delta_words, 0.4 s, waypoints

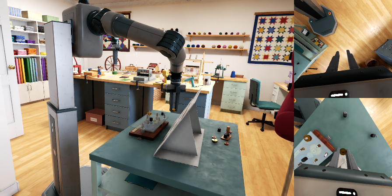R 189 351 1149, 0 100 0, 96 0 28, 25. L -289 103 1714, 0 100 0, -46 0 89, 31. Base. Camera 442, 1 24 97, 100 -4 0

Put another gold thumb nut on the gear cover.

R left 44 up 21 near 42 ccw 36 close 25 L right 0 B500500501
